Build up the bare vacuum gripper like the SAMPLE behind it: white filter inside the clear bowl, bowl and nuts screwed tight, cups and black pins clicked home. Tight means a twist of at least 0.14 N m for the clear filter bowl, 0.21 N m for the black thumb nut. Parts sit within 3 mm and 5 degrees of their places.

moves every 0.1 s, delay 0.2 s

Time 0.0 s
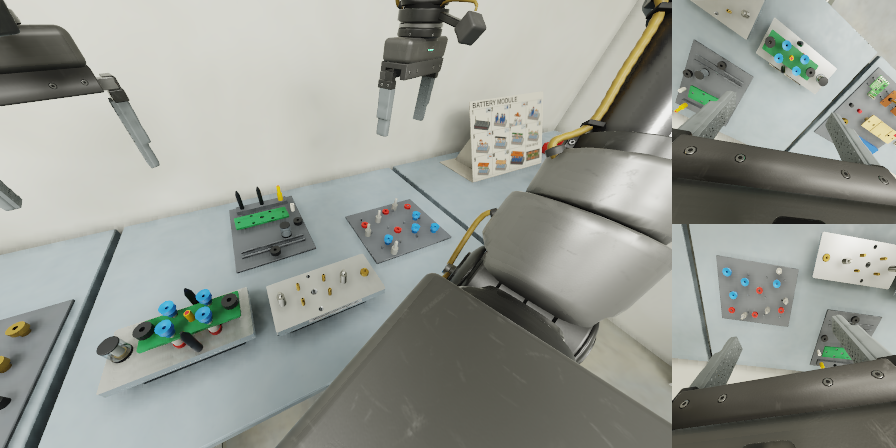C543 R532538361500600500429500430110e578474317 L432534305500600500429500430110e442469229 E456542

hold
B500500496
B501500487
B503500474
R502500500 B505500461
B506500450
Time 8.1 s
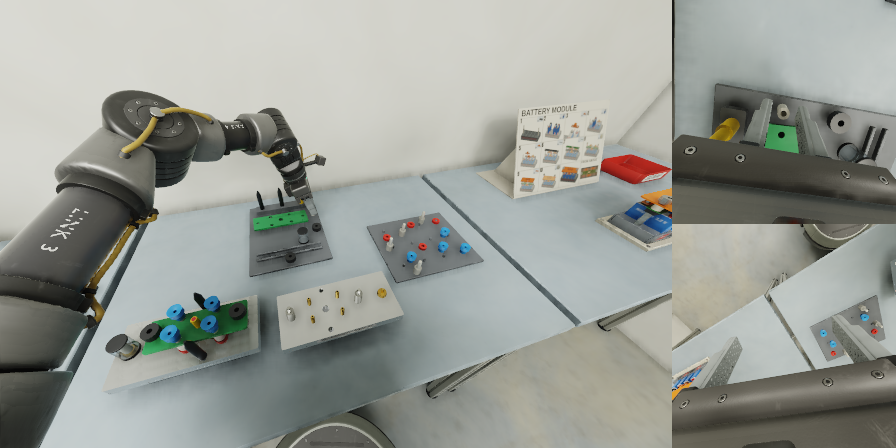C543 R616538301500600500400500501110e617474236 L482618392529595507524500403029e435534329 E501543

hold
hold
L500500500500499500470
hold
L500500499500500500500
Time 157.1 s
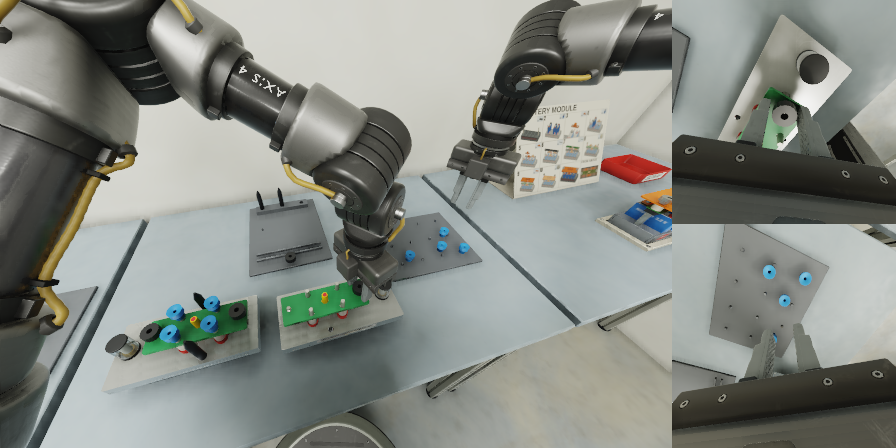C543 R573580354500600500577500436024e605499301 L512600310500600500580500440033e456501312 E501543

L500500500500444501500
L500500499500444500500
L500500500500444500500
L499500500500444500500e499507505
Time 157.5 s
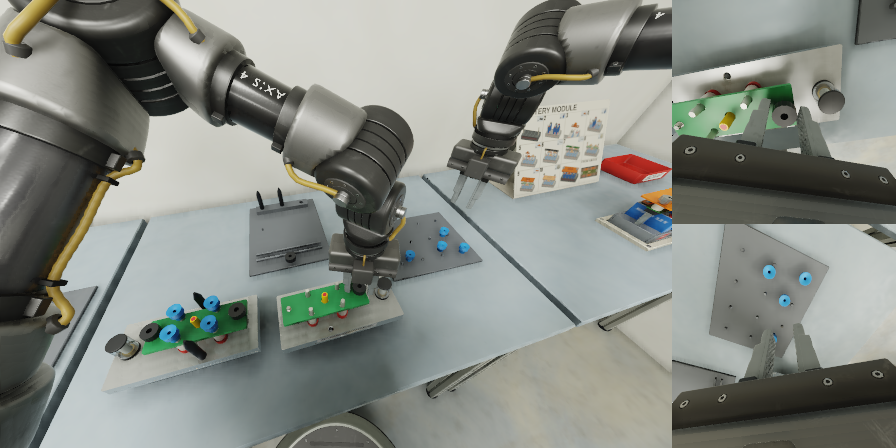C543 R573580354500600500577500436024e605499301 L512600310500600500598500518033e455504314 E501543

L500500500500444500500
L500500500500444500500
L500500500500444500500e500507504
L500500500500444500500
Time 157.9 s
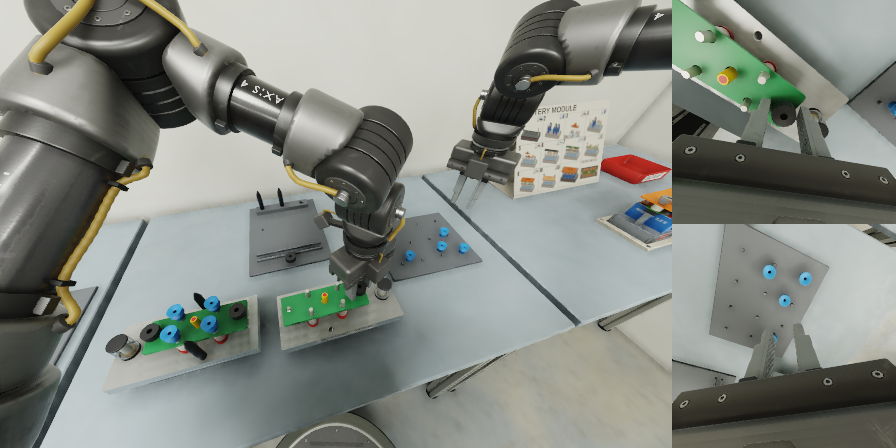C543 R573580354500600500577500436024e605499301 L512600310500600500554500584033e454508317 E501543

L500500499500444500500
L500500499500444500500
L499500500500444501500e500506503
L500500500500448500500
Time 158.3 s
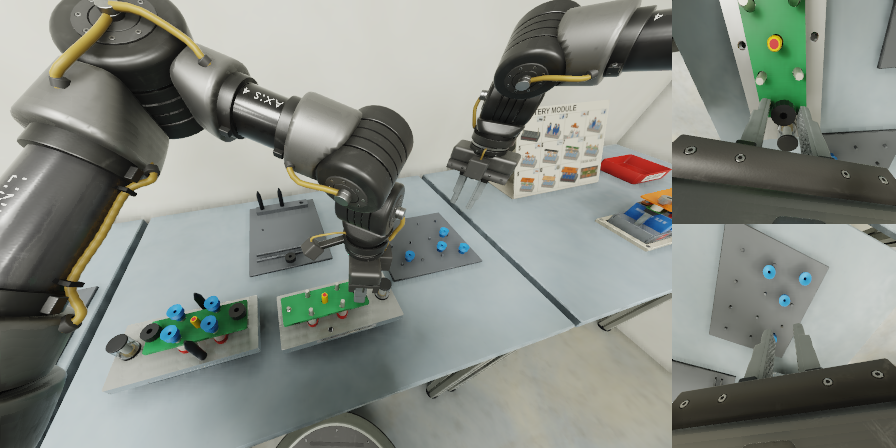C543 R573580354500600500577500436024e605500301 L512600310500600500485500599033e454511319 E501543

L500500499500467500500
hold
L500500500500498500500
L500500500500500500466
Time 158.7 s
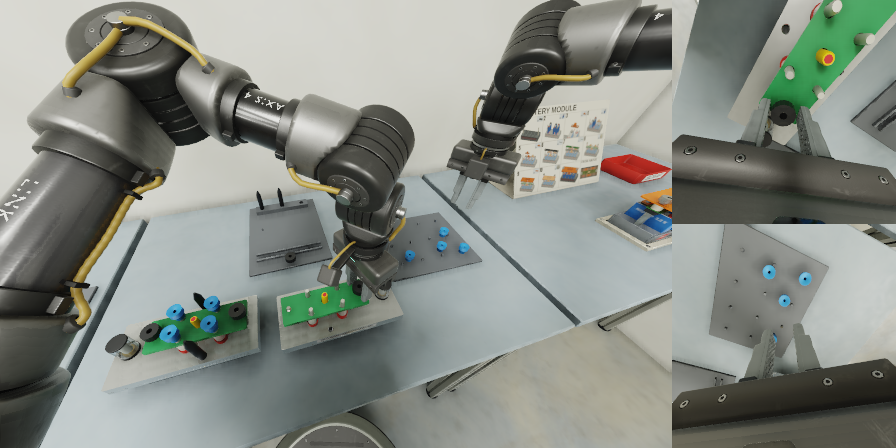C543 R573580354500600500577500436024e605499301 L512600310500600500439500579033e454513320 E501543

hold
hold
hold
L500500500500504500500
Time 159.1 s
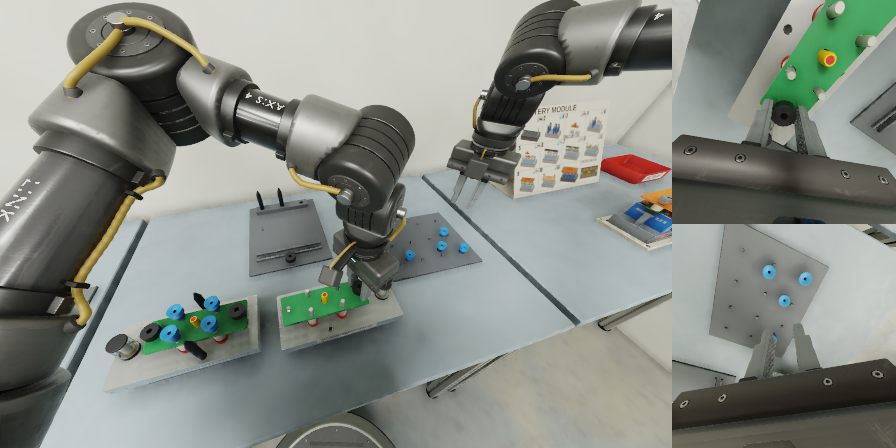C543 R573580354500600500577500436024e605499301 L512600310500600500439500579026e454513320 E501543

L500500500500523500500
L500500500500544500500e500492496
L500500500500554500500
L500500500500556500500
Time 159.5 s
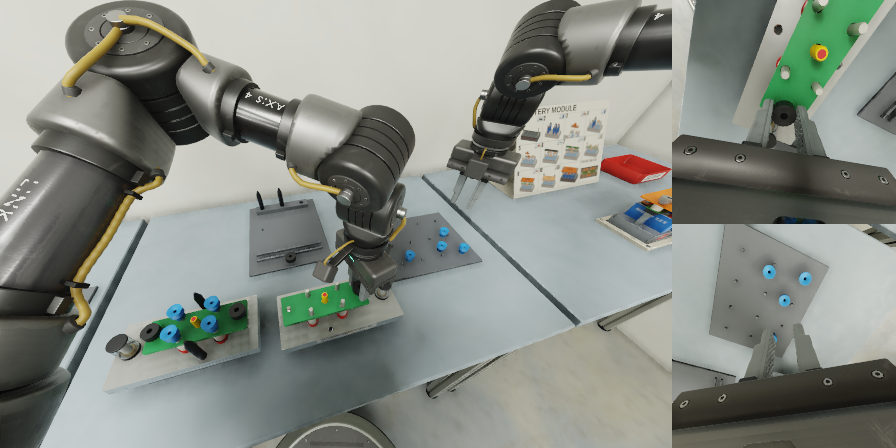C543 R573580354500600500577500436024e605499301 L512600310500600500467500595026e454511319 E501543

L500500500500556500500
L500500500500556500500e501490495
L500500500500556500500
L500500500500557500500
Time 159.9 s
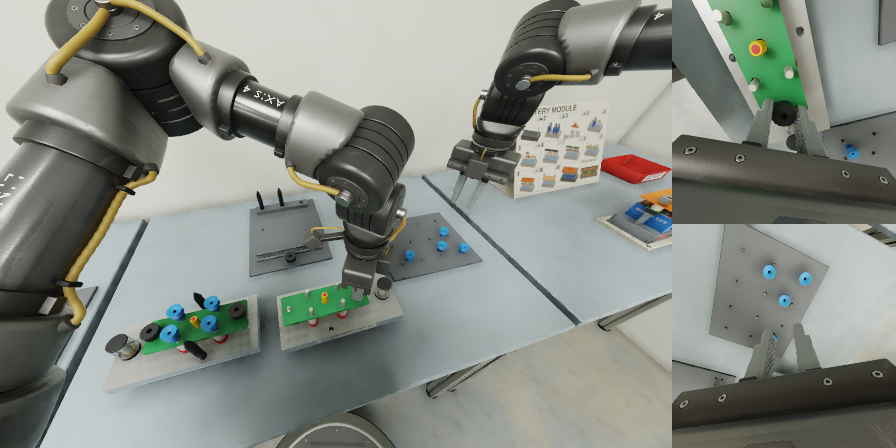C543 R573580354500600500577500436024e605499301 L512600310500600500547500589026e455508317 E501543

L500500500500556500500
L500500500500556500500e502491493
L500500500500556500500
L500500500500556500500
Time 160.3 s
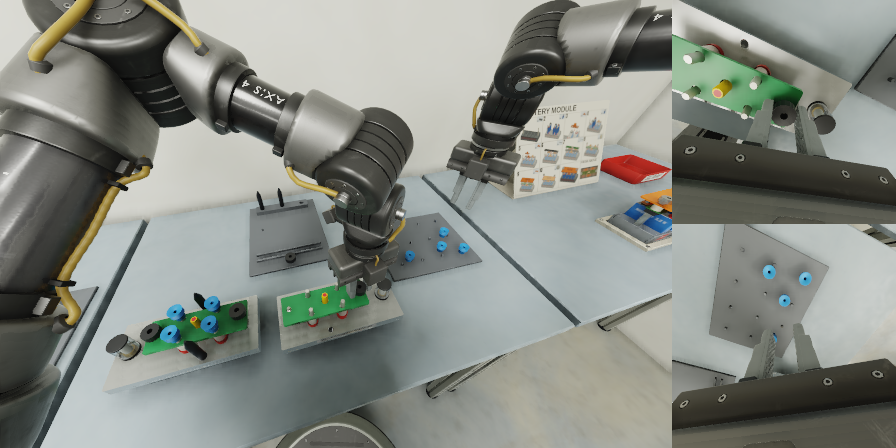C543 R573580354500600500577500436024e606500301 L512600310500600500597500526026e455505315 E501543

L500500500500556500500e503491494
L499500500500556500500
L499500500500556500500
L499500500500557500500
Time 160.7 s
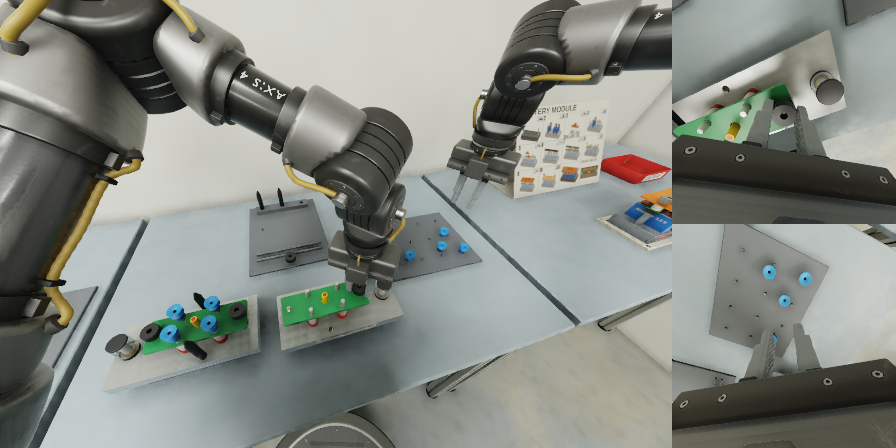C543 R573580354500600500577500436024e605499301 L512601310500600500579500439026e456501312 E501543

L499500500500557500500e504491492
L499500500500556500500
L499500500500556500500
L499500500500556500500
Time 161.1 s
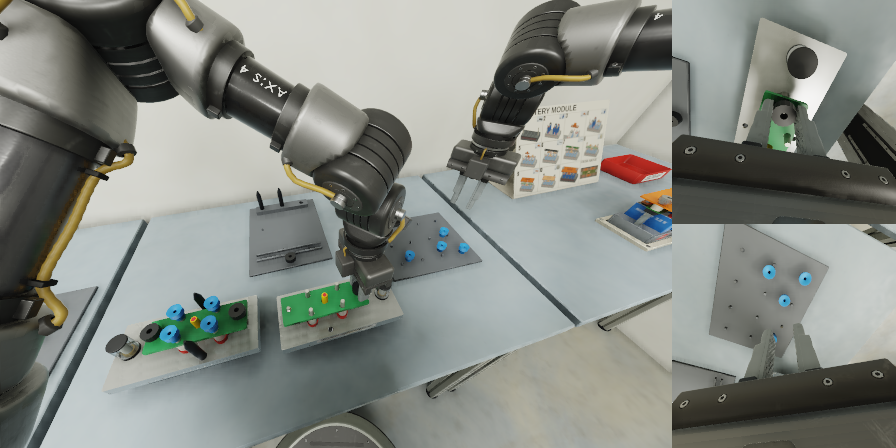C543 R573580354500600500577500436024e605499301 L512600310500600500508500400026e457498310 E501543

L499500500500556500500e505491491
L499500500500556500500
L499500500500556500500
L499500500500556500500
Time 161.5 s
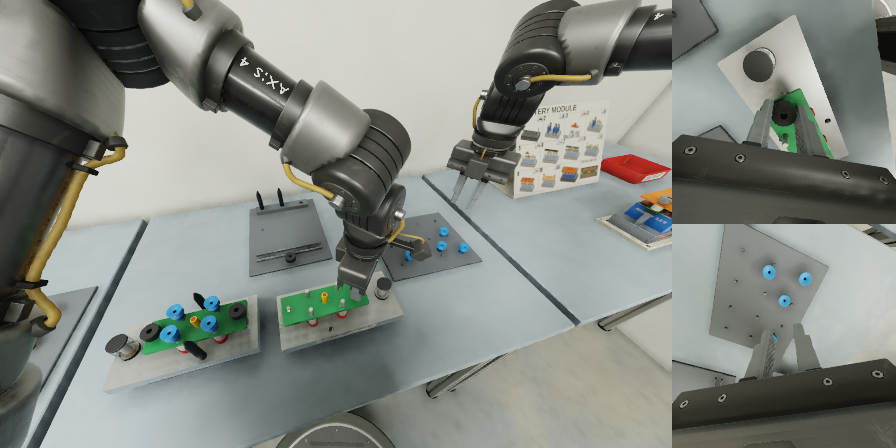C543 R573580354500600500577500436024e605499301 L512601310500600500433500426026e459495307 E501543

L499500500500557500500e506492491
L499500500500556500500
L499500500500556500500
L500500501500552500500
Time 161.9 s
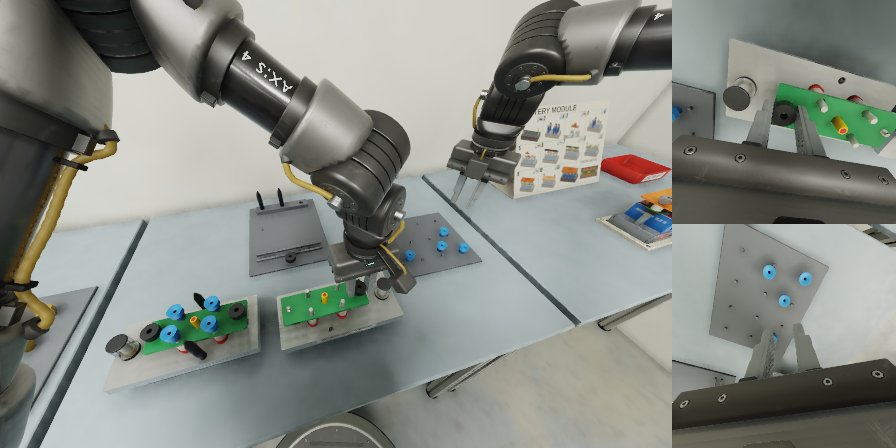C543 R573580354500600500577500436024e605499301 L512601310500600500401500489026e461492303 E501543

L500500501500533500500
L500500501500513500500
hold
hold
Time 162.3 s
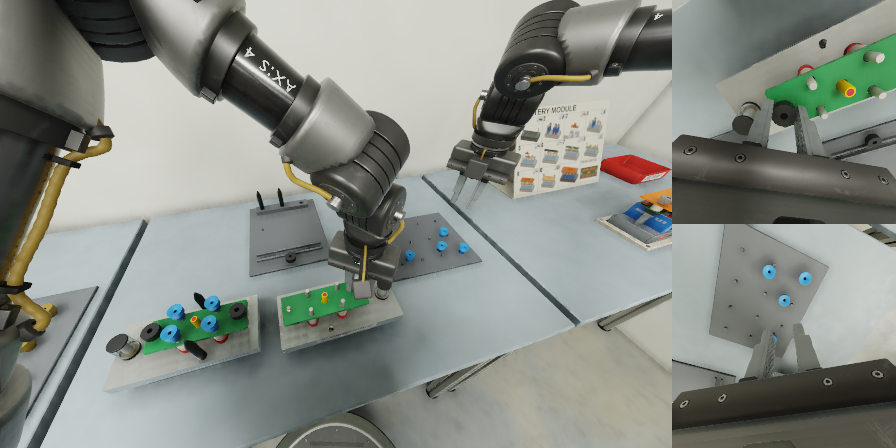C543 R573580354500600500577500436024e605500301 L512601310500600500408500538026e462491302 E501543

L500500500500499500510
L500500500500499500508
hold
hold
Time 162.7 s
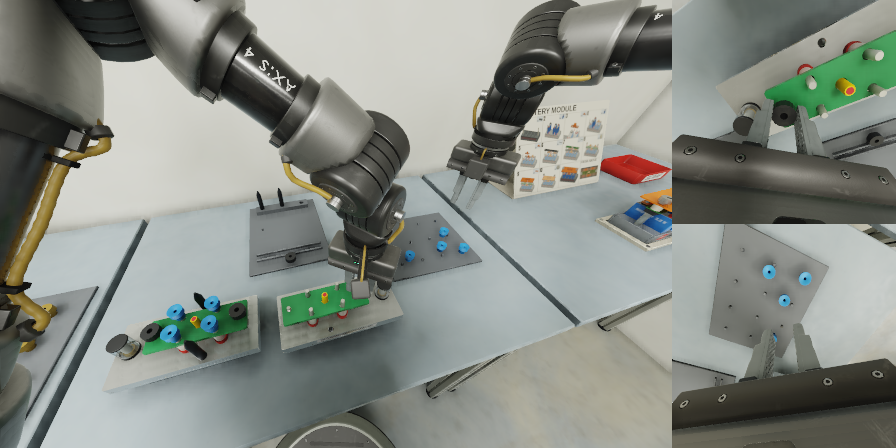C543 R573580354500600500577500436024e605499301 L512601310500600500408500538036e462491302 E501543

L500500500500496500500
L499500500500477500500e499501501
L499500500500457500500
L500500500500447500500
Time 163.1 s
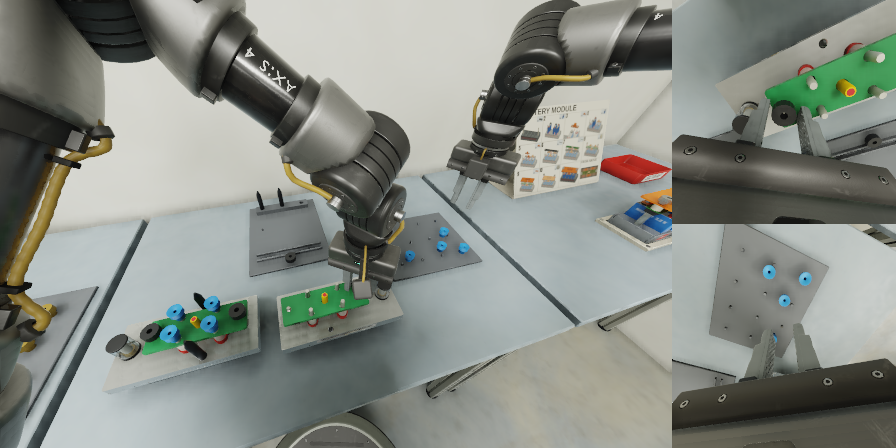C543 R573580354500600500577500436024e605499301 L512601310500600500403500525034e462491302 E501543

L500500500500444500500
L500500500500443500500e496506507
L500500500500444500500
L500500500500444500500
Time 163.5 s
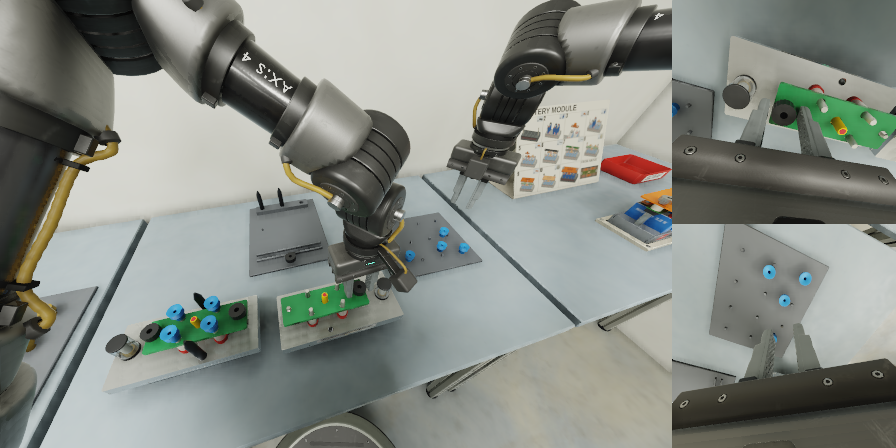C543 R573580354500600500577500436024e605499301 L512601310500600500420500440034e460494305 E501543

L500500500500444500500
L500500500500443500500e497506506
L500500500501443500500
L500500499501444500500
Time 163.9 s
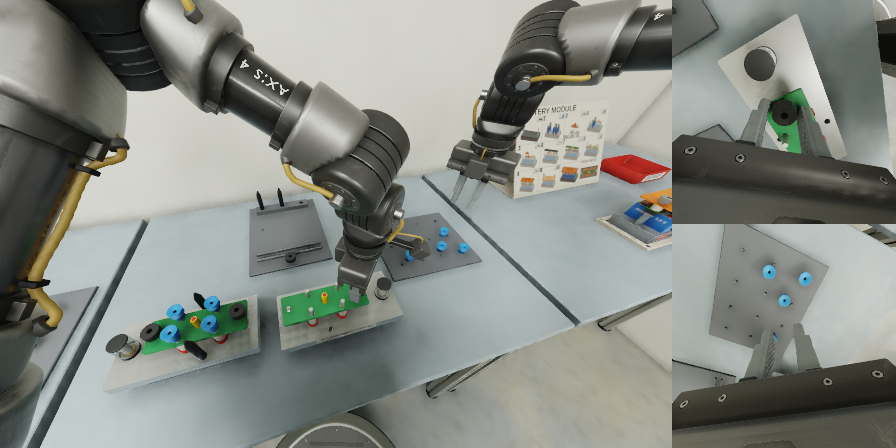C543 R573580354500600500577500436024e606500301 L512601310500600500490500400034e458497308 E501543

L500500499500444500500
L500500500500444500500
L500500500500444500500e498507505
L500500500500444500500
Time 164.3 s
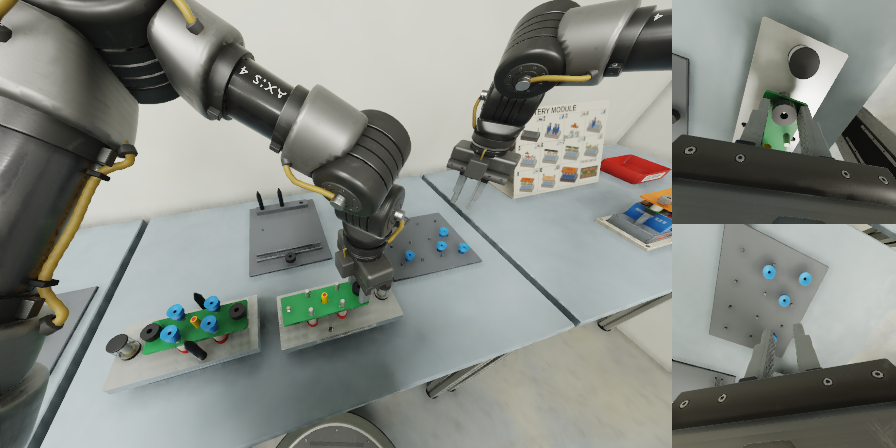C543 R573580354500600500577500436024e605500301 L512601310500600500558500419034e457500312 E501543

L500500500500444500500
L500500500500444500500e498507505
L500500500500444500500
L500499500500443500500
